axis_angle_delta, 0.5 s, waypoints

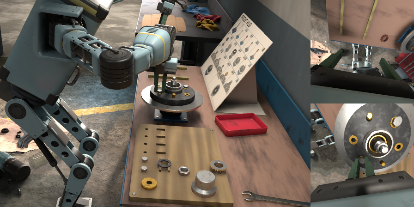R 414 -243 102, 1 0 -100, 99 -16 1, 16. L 419 226 209, -24 -27 -93, 5 -96 27, 110. Base. Camera 346 -1474 654, 4 89 -45, 100 -1 7

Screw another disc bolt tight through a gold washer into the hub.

right position: 0.0 0.0 0.2; rotation: 0.00 0.00 1.00 6.0; gripper: 3.1
left position: 0.0 0.0 0.0
base: 0.0 0.0 0.0
